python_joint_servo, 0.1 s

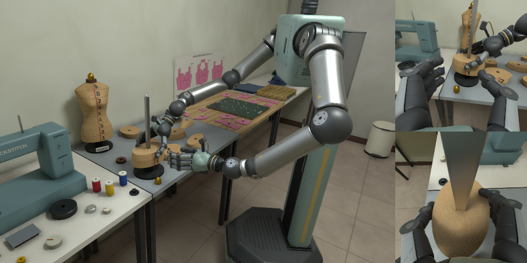R joints 43 -3 -51 49 -26 -20 113, 689 179 115, 47 62 -62, 83 -55 9, 102, tips 0 -60 145, 23 41 147, 0 60 146, -23 60 146. L joints 7 63 -63 94 38 16 145, 544 297 168, 88 -47 -8, -48 -88 -2, 67, tips 0 43 145, 23 -42 147, 0 -42 147, -23 -42 147. Torso joints 822. Base. Camera 453 1197 674, 2 -91 -41, -100 -4 5
right.servo_j([0.746, -0.055, -0.899, 0.847, -0.458, -0.345, 1.977])
right.gripper.move(0.102)
right.move_thumb(0.000, -0.060, 0.145)
right.move_index(0.023, 0.041, 0.147)
right.move_middle(0.000, 0.060, 0.146)
right.move_ring(-0.023, 0.060, 0.146)
left.servo_j([0.130, 1.094, -1.105, 1.646, 0.667, 0.280, 2.529])
left.gripper.move(0.067)
left.move_thumb(0.000, 0.043, 0.145)
left.move_index(0.023, -0.042, 0.147)
left.move_middle(0.000, -0.042, 0.147)
left.move_ring(-0.023, -0.042, 0.147)
torso.move(0.822)
base.move(0.000, 0.000, 0.000)

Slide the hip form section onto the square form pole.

right.servo_j([0.746, -0.055, -0.898, 0.844, -0.460, -0.343, 1.978])
right.gripper.move(0.105)
right.move_thumb(0.000, -0.063, 0.145)
right.move_index(0.023, 0.045, 0.147)
right.move_middle(0.000, 0.062, 0.146)
right.move_ring(-0.023, 0.062, 0.146)
left.servo_j([0.050, 1.107, -1.094, 1.737, 0.750, 0.099, 2.471])
left.gripper.move(0.088)
left.move_thumb(0.000, 0.055, 0.145)
left.move_index(0.023, -0.054, 0.147)
left.move_middle(0.000, -0.053, 0.147)
left.move_ring(-0.023, -0.054, 0.147)
